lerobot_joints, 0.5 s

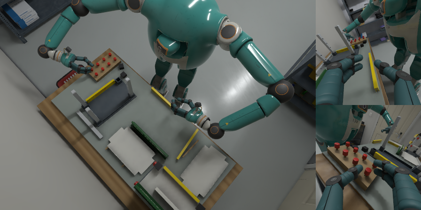R joints 34 73 -29 67 -31 103 139, 379 -365 67, -21 94 -27, 87 31 38, 24, tips 0 -21 145, 12 20 146, -12 20 146. L joints 80 81 -89 104 -6 63 136, 366 148 123, -30 -91 -27, -85 38 -36, 25, tips 0 22 145, 12 -20 147, -12 -21 146. Torso joints 470. Base. Camera 740 220 1092, -31 -14 -94, -45 89 1
{"right_j1.pos": 34.2, "right_j2.pos": 72.9, "right_j3.pos": -29.3, "right_j4.pos": 66.7, "right_j5.pos": -30.8, "right_j6.pos": 103.2, "right_j7.pos": 139.4, "right_grip.pos": 19, "right_thumb_x.pos": 0.0, "right_thumb_y.pos": -21.3, "right_thumb_z.pos": 145.4, "right_index_x.pos": 11.5, "right_index_y.pos": 19.7, "right_index_z.pos": 146.4, "right_middle_x.pos": -11.5, "right_middle_y.pos": 19.9, "right_middle_z.pos": 146.4, "left_j1.pos": 80.0, "left_j2.pos": 81.3, "left_j3.pos": -88.8, "left_j4.pos": 103.9, "left_j5.pos": -5.6, "left_j6.pos": 63.5, "left_j7.pos": 136.1, "left_grip.pos": 20, "left_thumb_x.pos": 0.0, "left_thumb_y.pos": 21.9, "left_thumb_z.pos": 145.1, "left_index_x.pos": 11.5, "left_index_y.pos": -20.5, "left_index_z.pos": 146.6, "left_middle_x.pos": -11.5, "left_middle_y.pos": -20.6, "left_middle_z.pos": 146.5, "t1.pos": 470.3, "forward.pos": 0.0, "left.pos": 0.0, "turn_left.pos": 0.0}

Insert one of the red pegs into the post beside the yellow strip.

{"right_j1.pos": 33.9, "right_j2.pos": 72.4, "right_j3.pos": -29.7, "right_j4.pos": 66.9, "right_j5.pos": -31.3, "right_j6.pos": 102.4, "right_j7.pos": 138.9, "right_grip.pos": 19, "right_thumb_x.pos": 0.0, "right_thumb_y.pos": -21.6, "right_thumb_z.pos": 145.5, "right_index_x.pos": 11.5, "right_index_y.pos": 20.1, "right_index_z.pos": 146.5, "right_middle_x.pos": -11.5, "right_middle_y.pos": 20.2, "right_middle_z.pos": 146.3, "left_j1.pos": 80.0, "left_j2.pos": 81.3, "left_j3.pos": -88.8, "left_j4.pos": 103.9, "left_j5.pos": -5.6, "left_j6.pos": 63.5, "left_j7.pos": 136.1, "left_grip.pos": 20, "left_thumb_x.pos": 0.0, "left_thumb_y.pos": 21.5, "left_thumb_z.pos": 145.2, "left_index_x.pos": 11.5, "left_index_y.pos": -20.9, "left_index_z.pos": 146.7, "left_middle_x.pos": -11.5, "left_middle_y.pos": -20.3, "left_middle_z.pos": 146.7, "t1.pos": 470.3, "forward.pos": 0.1, "left.pos": 0.0, "turn_left.pos": 0.0}
